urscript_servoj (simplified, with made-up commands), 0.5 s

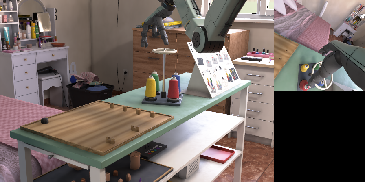R joints 36 33 98 17 -106 -18, 605 -294 281, -13 10 -99, 98 -14 -14, 111, tips 21 -11 148, 30 121 150, 8 118 150, -13 49 80. Torso joints 752. Base. Camera -245 1083 464, 55 -80 -25, -82 -57 1
servoj([0.6354, 0.5786, 1.7135, 0.2989, -1.8542, -0.3107])
rq_move(8)
set_thumb([0.021, -0.011, 0.148])
set_index([0.030, 0.121, 0.150])
set_middle([0.008, 0.118, 0.150])
set_ring([-0.013, 0.049, 0.080])
set_torso([0.752])
set_base([0.000, 0.000, 0.0000])

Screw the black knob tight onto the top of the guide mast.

servoj([0.5997, 0.5676, 1.7165, 0.2893, -1.8426, -0.2998])
rq_move(22)
set_thumb([0.020, -0.004, 0.148])
set_index([0.031, 0.117, 0.150])
set_middle([0.008, 0.116, 0.149])
set_base([0.000, 0.000, -0.0004])
